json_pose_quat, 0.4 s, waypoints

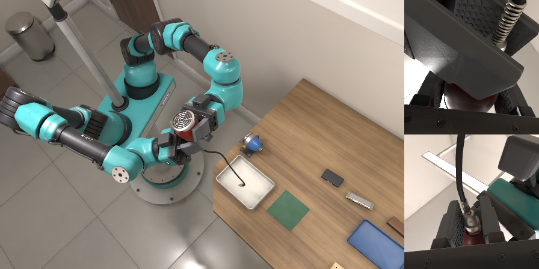R 645 -269 600, 85 41 34, -40 91 -9, 24. L 629 -277 661, -15 -93 34, 97 -8 21, 60. Camera 952 -580 1396, -33 36 -87, 89 42 -16
{"right": {"position": [0.645, -0.269, 0.600], "rotation": [0.805, -0.154, 0.554, 0.143], "gripper": 0.024}, "left": {"position": [0.629, -0.277, 0.661], "rotation": [0.597, 0.477, 0.322, -0.559], "gripper": 0.060}}

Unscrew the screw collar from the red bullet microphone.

{"right": {"position": [0.646, -0.268, 0.599], "rotation": [0.727, -0.338, 0.506, 0.317]}, "left": {"position": [0.629, -0.277, 0.662], "gripper": 0.050}}
